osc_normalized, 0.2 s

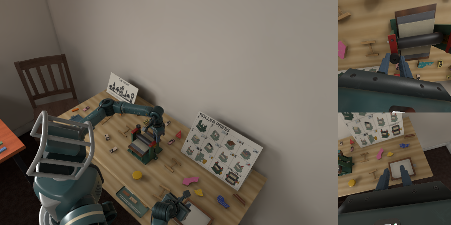R 452 -274 271, 65 25 -72, 36 -93 -1, 30. L 526 190 163, 0 -1 -100, -3 100 -1, 25. Base. Camera 125 -671 1298, 35 63 -69, 90 -44 5

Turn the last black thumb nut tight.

[0.000, 0.000, 0.000, 0.000, 0.000, 0.000, 0.46, 0.002, -0.002, -0.001, 0.002, -0.008, -0.593, 0.60, 0.000, 0.000, 0.000]
